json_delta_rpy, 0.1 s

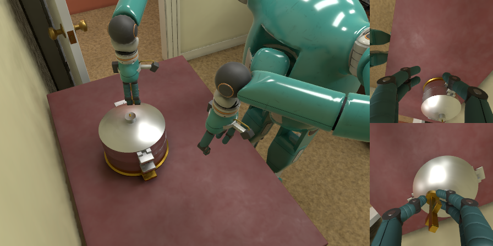R 527 -155 1013, 0 0 -100, 50 87 0, 17, tips 0 -17 144, 12 17 146, -12 17 146. L 441 141 1039, 2 -11 -99, 98 21 0, 43, tips 0 31 146, 12 -29 147, -12 -29 147. Base. Camera 772 508 1680, -36 -55 -75, -84 55 0

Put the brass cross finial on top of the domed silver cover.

{"right": {"position": {"x": 9.1, "y": 7.2, "z": -2.9}, "grip": 0.01}}
